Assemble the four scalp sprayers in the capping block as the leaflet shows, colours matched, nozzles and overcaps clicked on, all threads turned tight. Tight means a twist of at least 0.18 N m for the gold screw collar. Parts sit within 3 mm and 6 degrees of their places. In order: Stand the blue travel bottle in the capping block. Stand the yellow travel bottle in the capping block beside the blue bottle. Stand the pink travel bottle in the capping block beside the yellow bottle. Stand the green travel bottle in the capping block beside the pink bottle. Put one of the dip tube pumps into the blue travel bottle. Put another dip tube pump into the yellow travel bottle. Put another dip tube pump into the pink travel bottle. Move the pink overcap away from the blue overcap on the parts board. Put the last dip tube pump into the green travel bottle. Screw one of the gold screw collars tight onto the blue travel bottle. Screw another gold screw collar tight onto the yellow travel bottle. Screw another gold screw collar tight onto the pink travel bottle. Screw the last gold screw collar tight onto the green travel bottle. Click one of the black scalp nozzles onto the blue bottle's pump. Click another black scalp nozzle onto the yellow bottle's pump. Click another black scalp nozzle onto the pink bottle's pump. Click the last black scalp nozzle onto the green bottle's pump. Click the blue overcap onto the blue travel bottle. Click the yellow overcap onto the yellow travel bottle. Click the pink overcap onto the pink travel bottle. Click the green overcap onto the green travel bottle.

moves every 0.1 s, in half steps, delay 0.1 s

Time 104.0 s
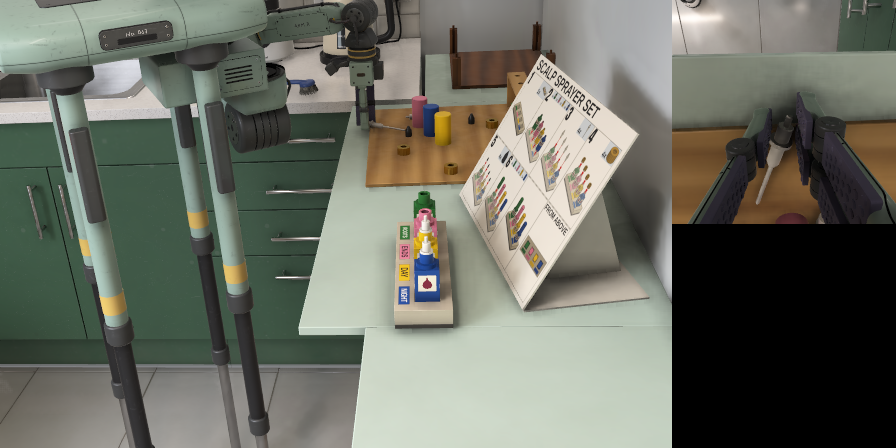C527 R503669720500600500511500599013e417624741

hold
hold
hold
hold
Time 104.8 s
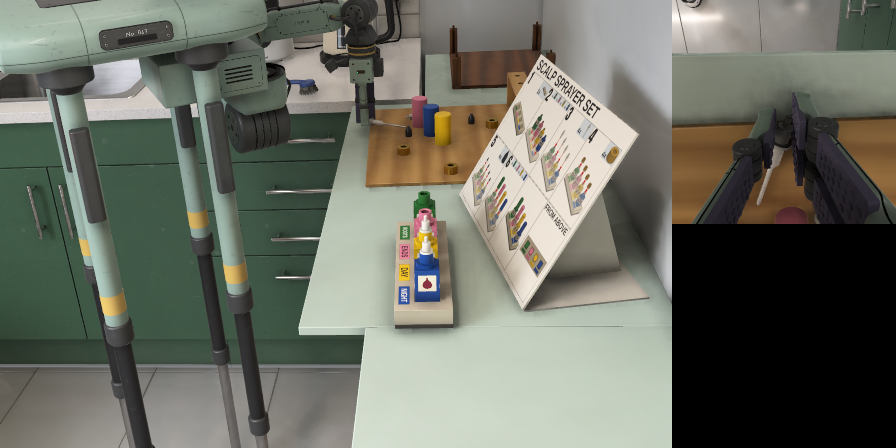C527 R503665719500600500511500599012e417624741

R516418467490488503500e526448493
R529430441483480502500e541448494
R538446420479474504500e549452496
R545464405475468506500
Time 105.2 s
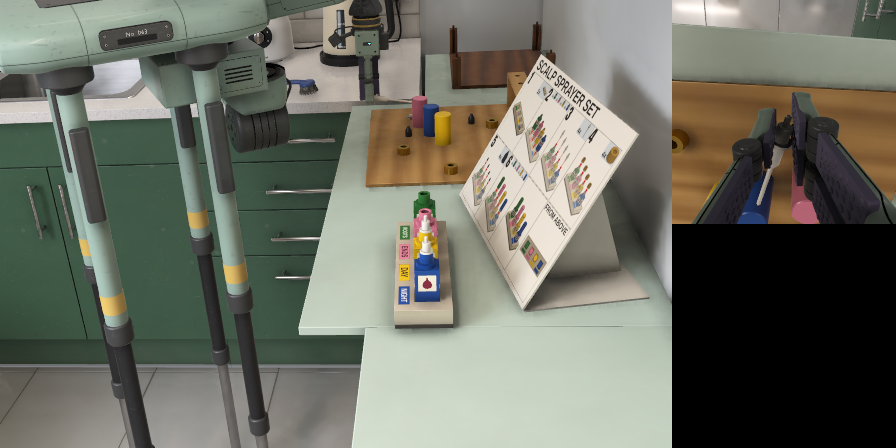C527 R509649708499600490497510600012e426611739

R547476399471466508500e571490510
R546480396470466509500e582516522
R546480396471466510500e585524521
R540480394472464513500e588532518
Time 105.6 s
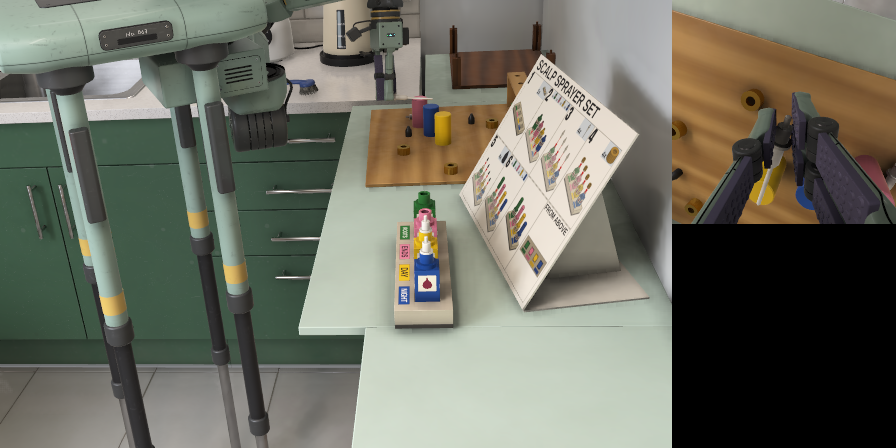C527 R518644687497596471473527592012e442610742

R536480391470464515500e592544516
R531478387471466518500e587542513
R524478389471466518500e578528501
R519478390472468519500e567526499
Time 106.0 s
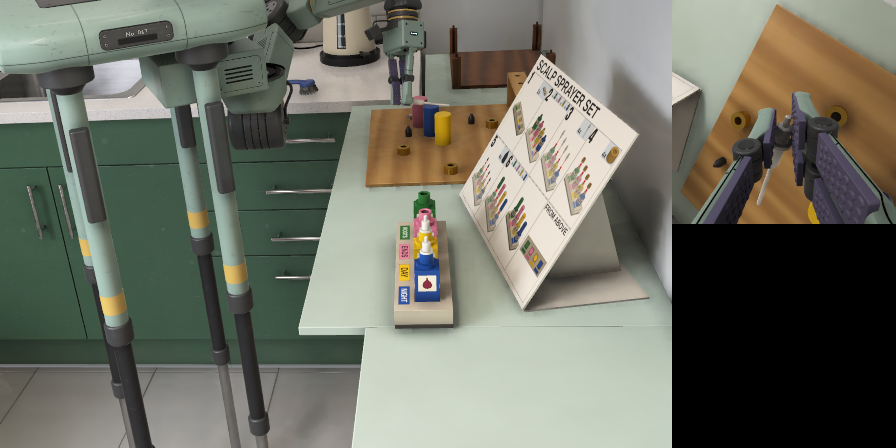C527 R525639664495588452447538576012e460617744

R513478387471468520500e565524495
R509478385471468523500e566526494
R502478384470470525500e561524490
R499478385470472528500e563526488
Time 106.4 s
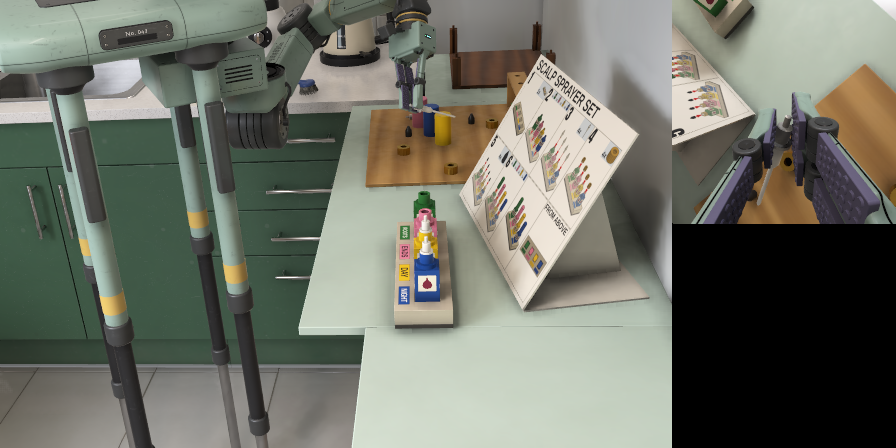C527 R526634640494576435426540554012e473621742

R498478386470472528500e562522483
R497478388472474529500e563524481
R495478387472476529500e564522477
R497476385472478532500e572522470
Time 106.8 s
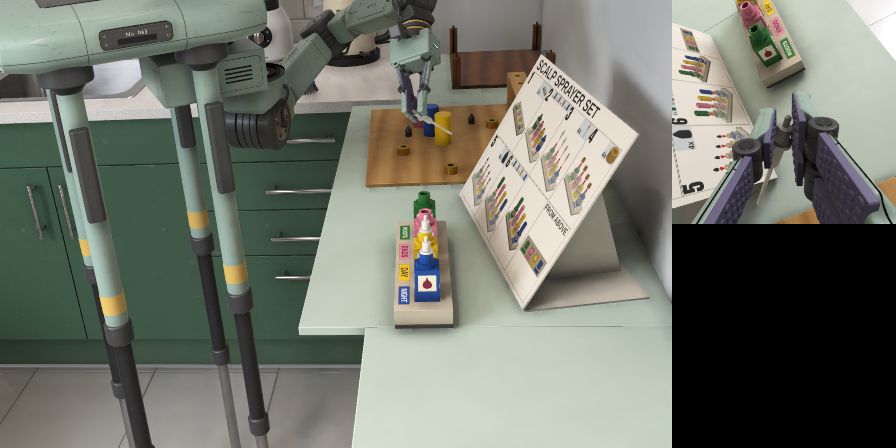C527 R526630620493563423412533534012e483624739

R497476388471478533500e569518465
R498476386473480534500
R497478385473482534500
R497478388473484534500
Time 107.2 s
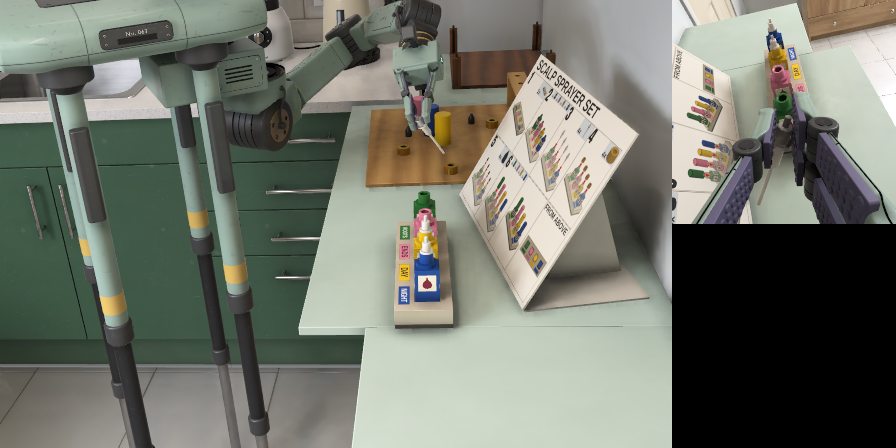C527 R525625593492544411402512515012e501624729

R497478388471484536500
R497476388473486537500
R499478389473488537500
R499480389473490537500
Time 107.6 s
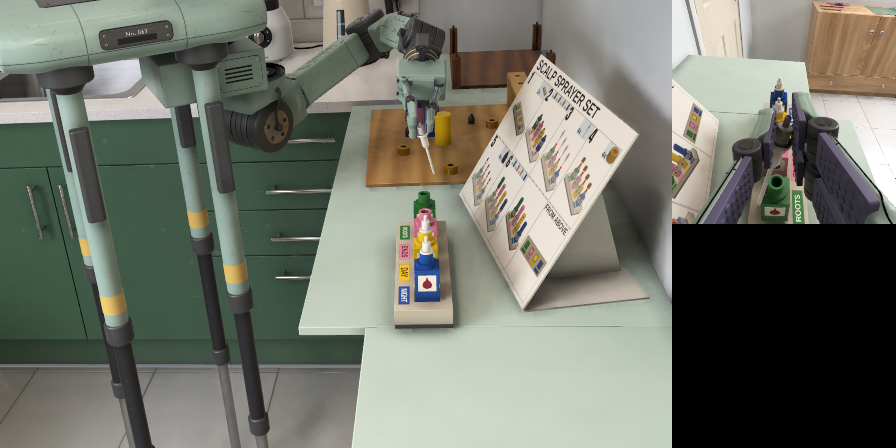C527 R525620570491524403401488506012e513619717

R498488399475492534500
R497512429483494525500
R500532464490496513500
R500528490
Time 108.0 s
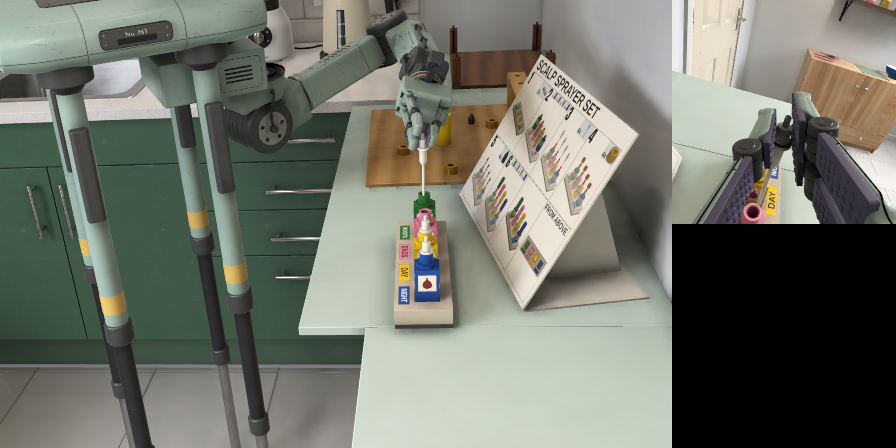C527 R524620555492511401404471505011e520618706

R501514498499500502500
hold
R500500500
R500502500
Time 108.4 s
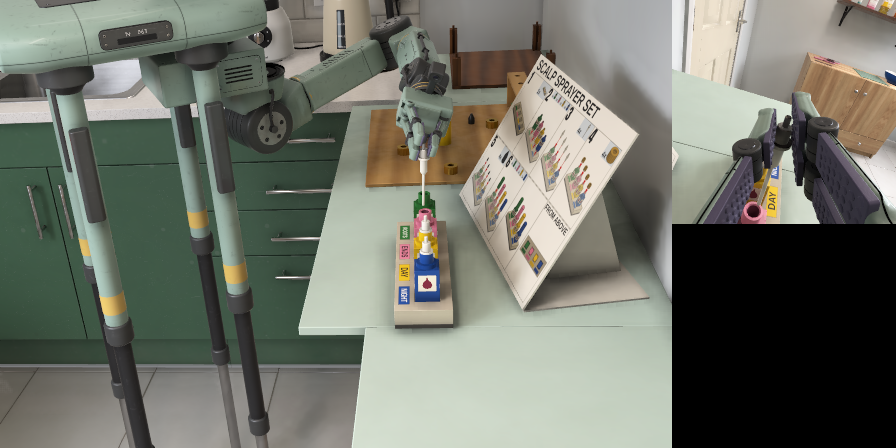C527 R524623554492510401405470505011e522621705

R500516500500500497500
R500532500498500496500
R499546502
R499552502
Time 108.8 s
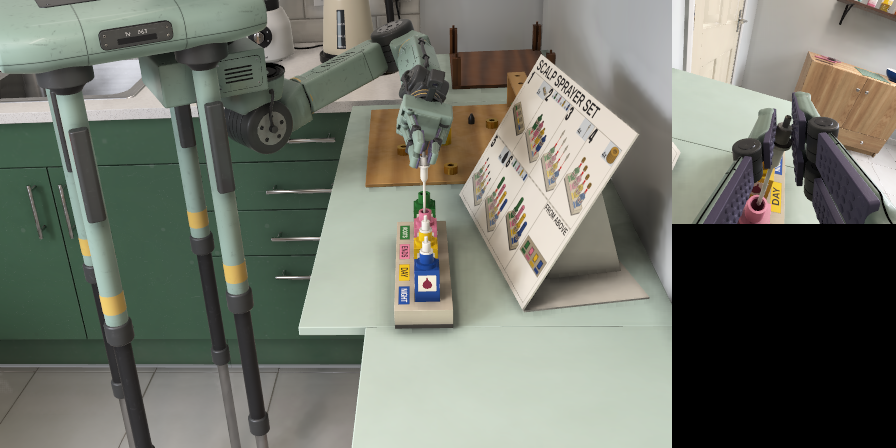C527 R524628554492509401404472505011e523625705

R500556500
R498558499501500498500
R500552500
R500544500
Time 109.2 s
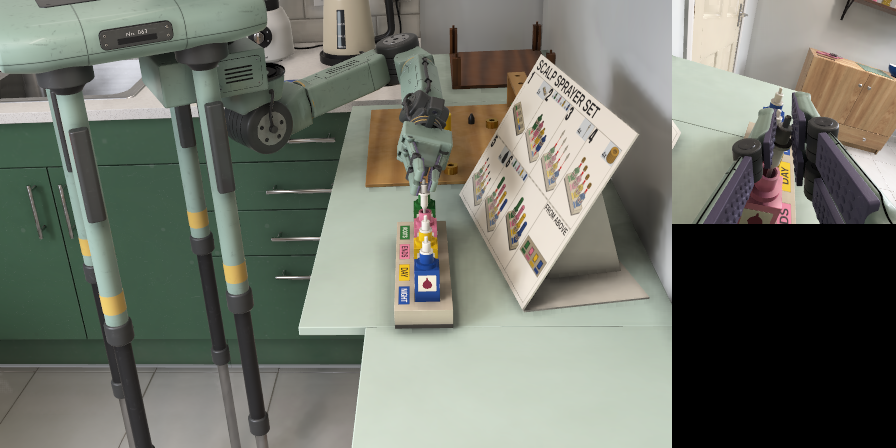C527 R524640554492509401404473505011e524632705

R500532500
R500522500
R500510500
hold
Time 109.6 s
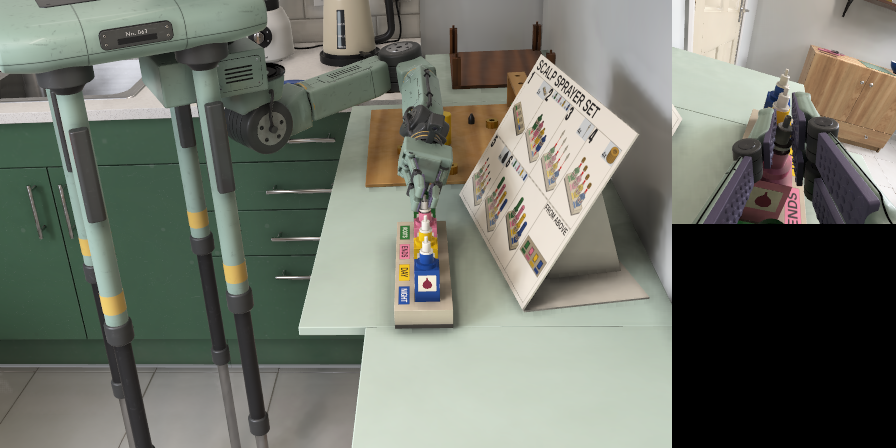C527 R524645554492509401404473505011e525635705

hold
hold
R500500500500500500518
hold
hold
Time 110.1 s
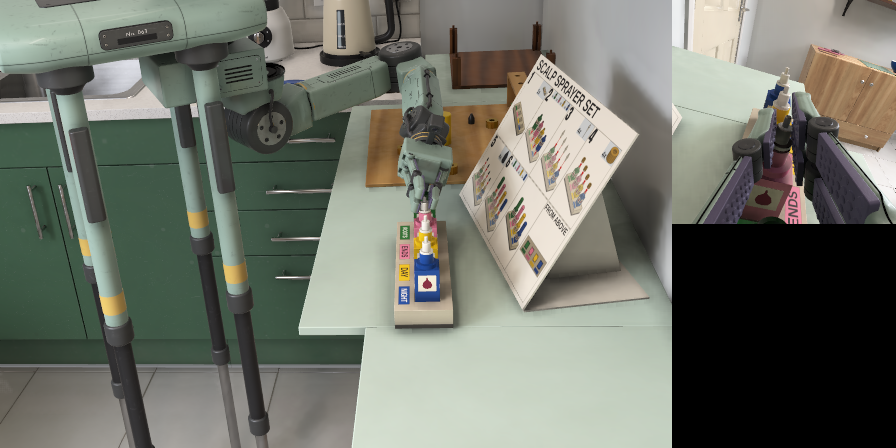C527 R524645554492509401404473505016e525635705

hold
hold
hold
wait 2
R501478508
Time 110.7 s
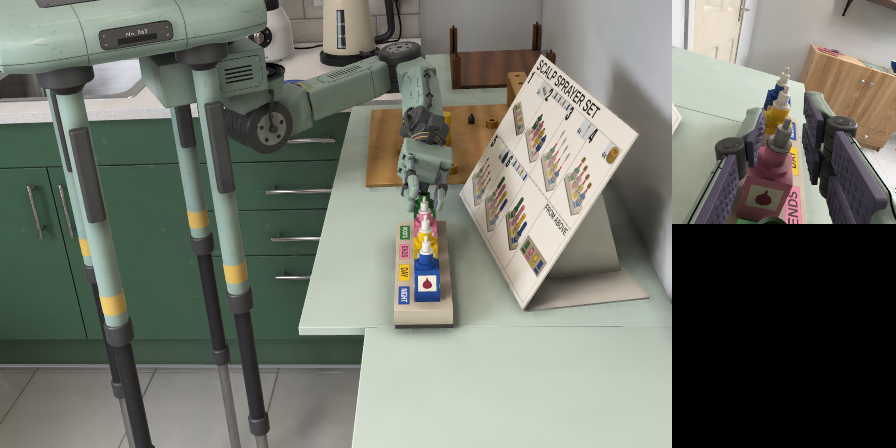C527 R524645554492509401404473505030e525635705

R501460524506500499500
R502466558515500497500e456448549
R506486589524500496524e434452573
R508500606528500497500e423466582
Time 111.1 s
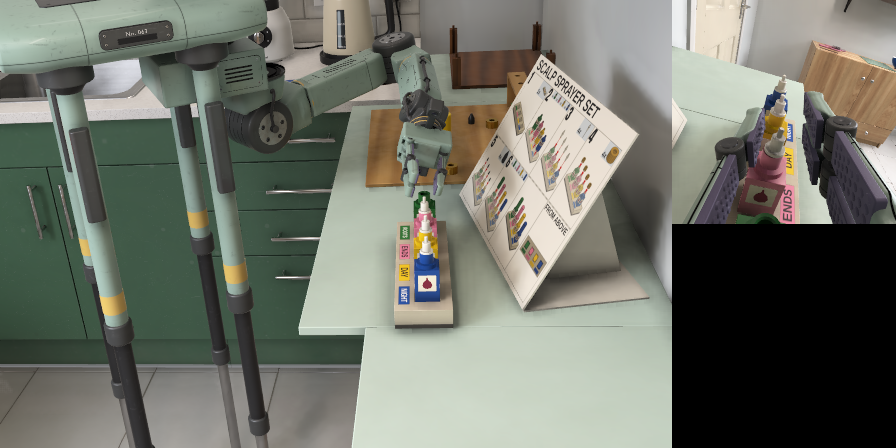C527 R525640560492514401404473504030e521629710

R507504607528502497500e422478576
R507506610528502497500
R507504607528502497500
R508504609529502495500
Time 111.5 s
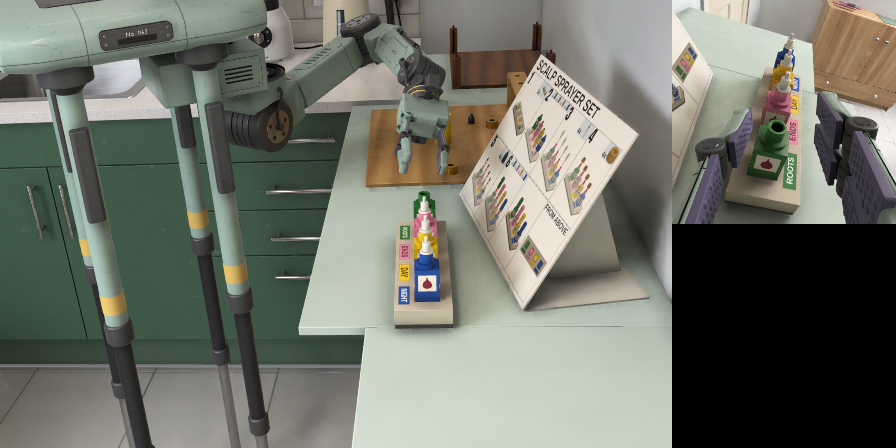C527 R526640583493534406403476499053e504623727

R510504610529502495500
R508506609528502497500
R507506607530502498500e434482529
R509504611531502496500e434474522
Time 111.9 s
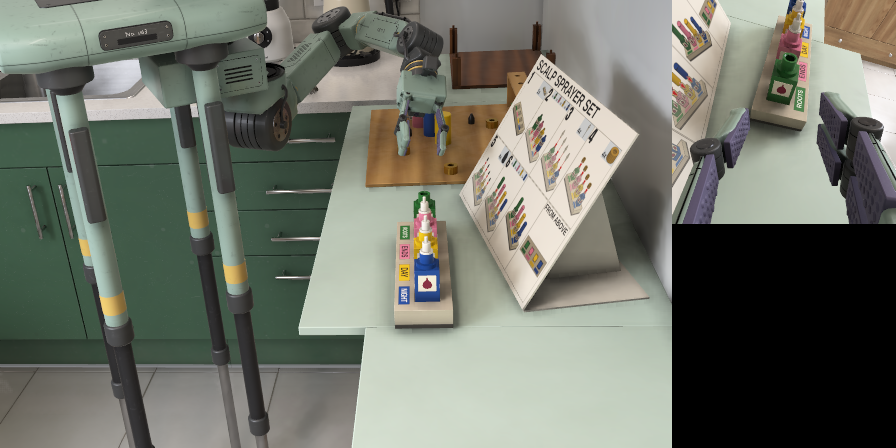C527 R528641608494554416402480494054e485620738

R509504611531502496500e438476517
R509504611531502496500e443480514
R507504610530502498500e459498513
R509504611530502498500e469510514
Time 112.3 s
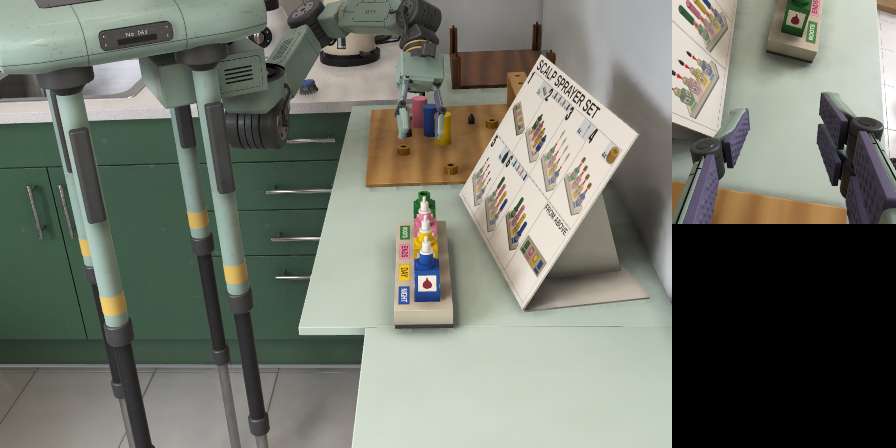C527 R529642628495569428402483491054e475617740

R510506610528502497500
R510506613531504496500
R507504610531504496500
R509502611531502496500
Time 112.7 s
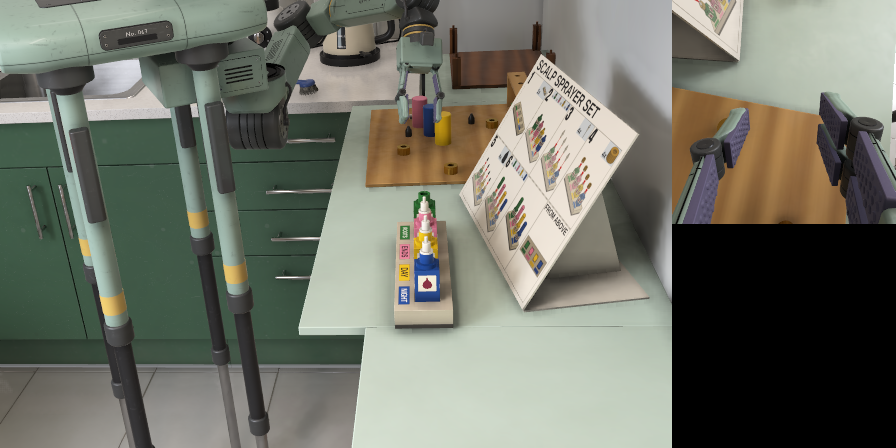C527 R531642654496583445401488490054e465617743

R509504614531502496500e467476497
R509504614532502498500e468474495
R509504614532502498500e471476495
R509504611530502498500e475482496
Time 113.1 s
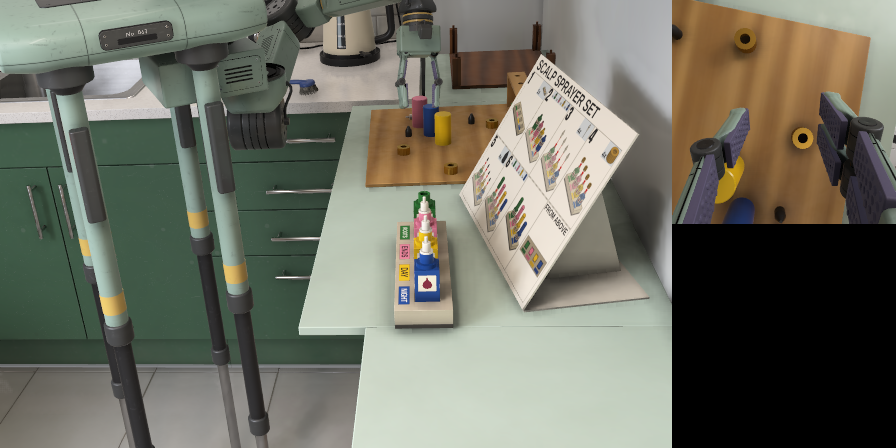C527 R532643677497593464401493489054e458613743

R509504611530502498500
R509504614531502496500
R509504611531502496500
R508508609530502498500
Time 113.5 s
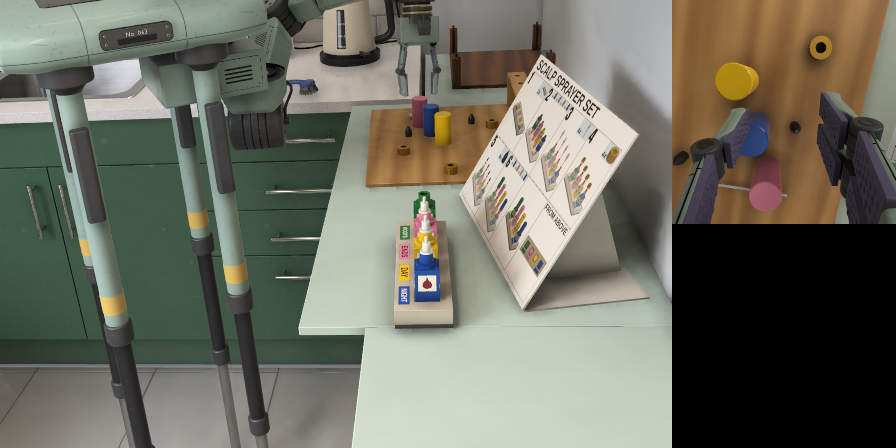C527 R533644700499599483401497490054e454611742

R509514599527502498500e484490498
R506528566520502498500
R502538532511500499500
R501530511
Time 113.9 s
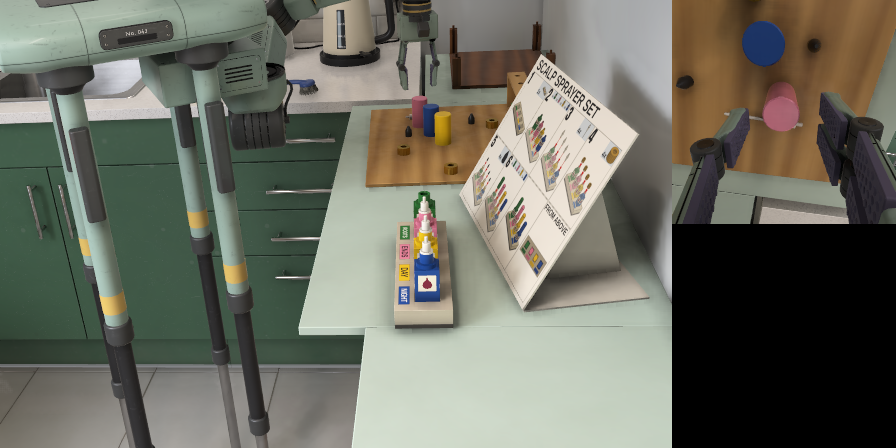C527 R535648717500600499400500491054e451611743

R502512504
hold
hold
R502522501
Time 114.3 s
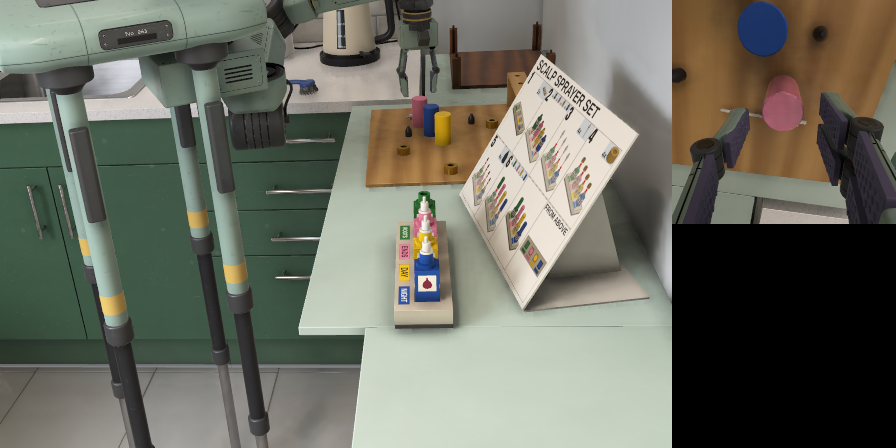C527 R535650718500600500400500491054e451612743

R502542501
R500550500
R500544500
R500536500
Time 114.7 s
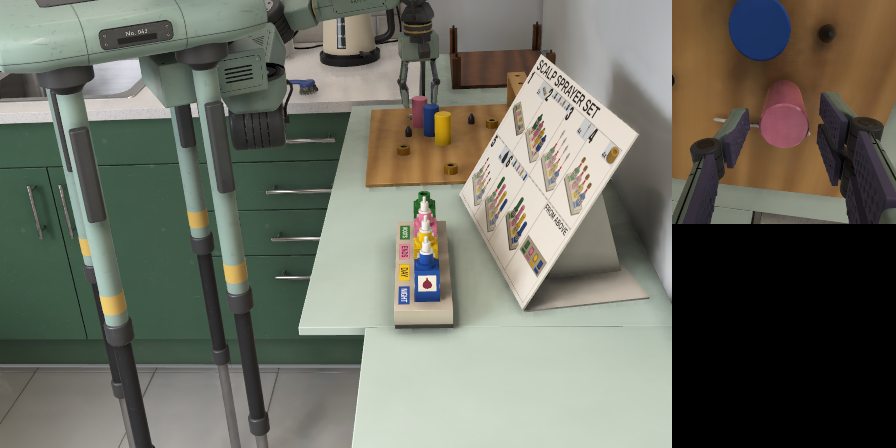C527 R535659718500600500400500491054e451616745

R500526500
R500516500
R500506500
hold
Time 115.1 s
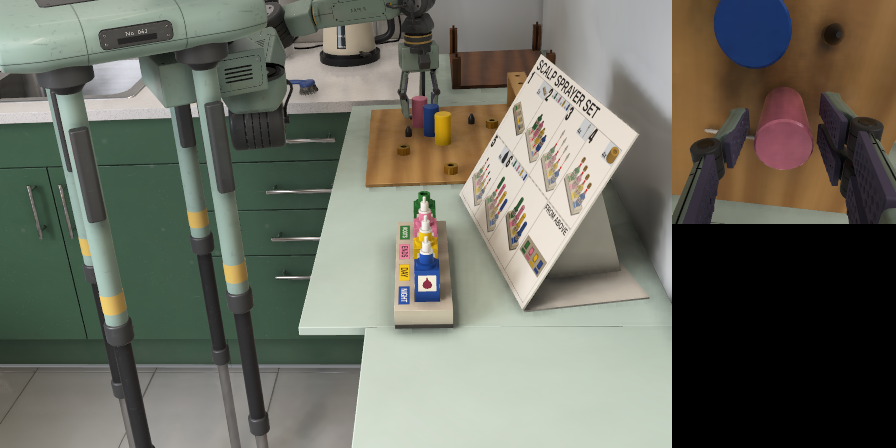C527 R535663718500600500400500490054e450618745

R500498500500500500460
R500500500500500500460
R500500500500500500460
R500500500500500500460
R500500500500500500460
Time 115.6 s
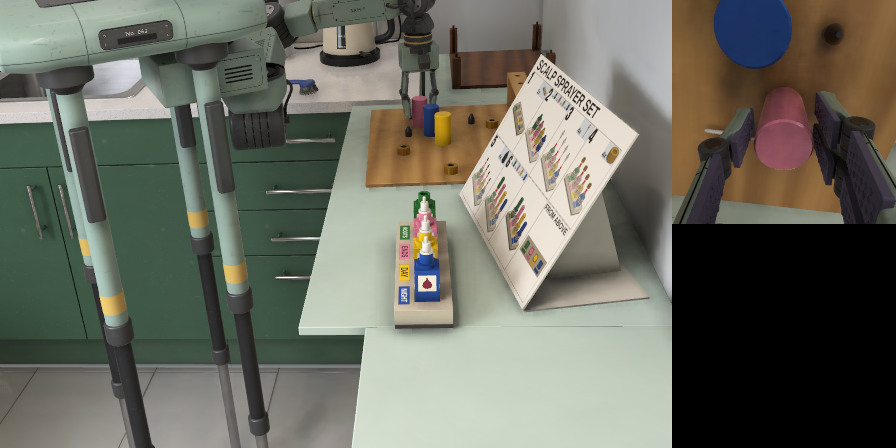C527 R535663718500600500400500491038e450618745

R500500500500500500465
hold
hold
hold
